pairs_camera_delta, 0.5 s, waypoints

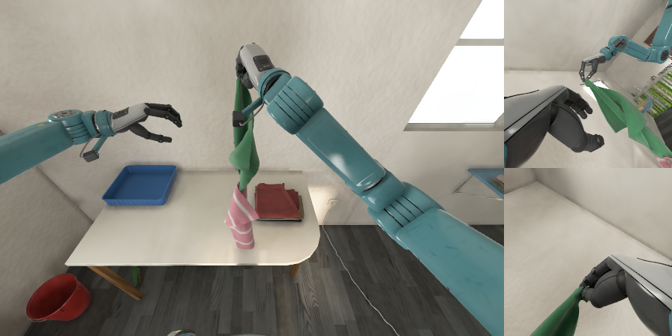R -23 -223 463, -29 -14 95, -19 -96 -20, 0, tips 15 46 121, 21 55 126, 4 54 124. L -225 -104 531, 71 28 64, -62 68 39, 45, tips 15 -17 124, 21 -76 125, 4 -77 125. Base. Head 0 42. Camera 1011, 0 -74 -67

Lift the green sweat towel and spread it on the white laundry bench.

R: position x=+0 y=+0 z=+0 rotation rx=+0.0 ry=-0.1 rz=+0.0 thumb thumb_x=+6 thumb_y=+30 thumb_z=-18 index index_x=-2 index_y=-25 index_z=-14 middle middle_x=+1 middle_y=-10 middle_z=-6 | L: position x=+0 y=+0 z=+0 rotation rx=-0.1 ry=+0.0 rz=+0.2 grip=+1 thumb thumb_x=+0 thumb_y=+0 thumb_z=+0 index index_x=+0 index_y=+0 index_z=+0 middle middle_x=+0 middle_y=+0 middle_z=+0 | base forward=+0 left=+0 turn_left=+0.0
